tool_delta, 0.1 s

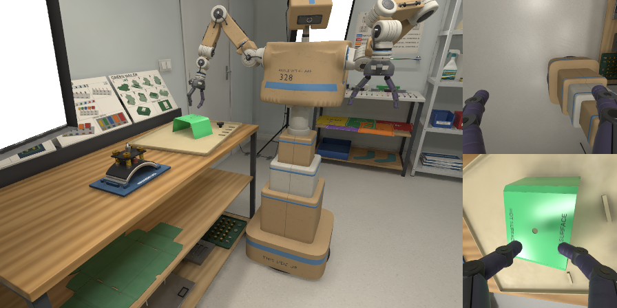R -219 317 1540, -24 94 -25, 64 35 68, 45, tips 0 -31 146, 0 31 147. L 506 201 955, 0 100 0, -90 0 44, 126, tips 0 75 146, 0 -74 147. Base. Camera 485, -1 38 93, 100 2 0

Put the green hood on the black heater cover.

R500475508472500500501t500500500 L499500500500500500500 B500500500
